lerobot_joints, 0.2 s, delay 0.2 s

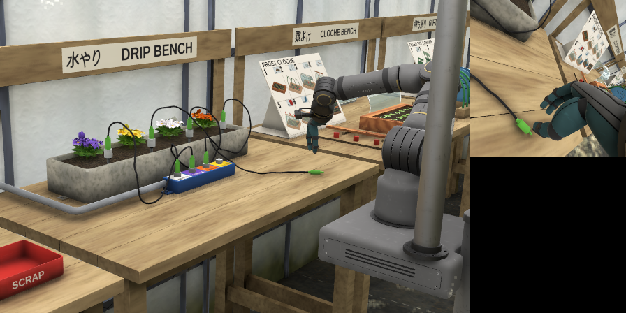R joints 91 58 83 108 82 -62 -108, 467 -271 81, -4 -3 -100, 67 -74 -1, 24, tips 13 21 104, 20 58 105, 5 58 105. Torso joints 498. Base. Camera -525 1420 580, 58 -77 -26, -79 -61 3
{"j1.pos": 90.7, "j2.pos": 57.8, "j3.pos": 82.8, "j4.pos": 107.7, "j5.pos": 82.4, "j6.pos": -61.7, "j7.pos": -108.0, "grip.pos": 30, "thumb_x.pos": 12.8, "thumb_y.pos": 21.3, "thumb_z.pos": 104.1, "index_x.pos": 20.3, "index_y.pos": 57.7, "index_z.pos": 105.0, "middle_x.pos": 5.0, "middle_y.pos": 57.8, "middle_z.pos": 104.8, "t1.pos": 497.9, "forward.pos": 0.0, "left.pos": 0.0, "turn_left.pos": 0.0}

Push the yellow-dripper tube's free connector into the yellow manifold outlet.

{"j1.pos": 87.6, "j2.pos": 62.4, "j3.pos": 75.3, "j4.pos": 109.3, "j5.pos": 73.2, "j6.pos": -58.5, "j7.pos": -101.2, "grip.pos": 30, "thumb_x.pos": 12.9, "thumb_y.pos": 20.9, "thumb_z.pos": 104.1, "index_x.pos": 20.3, "index_y.pos": 57.6, "index_z.pos": 105.0, "middle_x.pos": 5.0, "middle_y.pos": 57.8, "middle_z.pos": 104.8, "t1.pos": 498.1, "forward.pos": 0.1, "left.pos": 0.0, "turn_left.pos": 0.0}
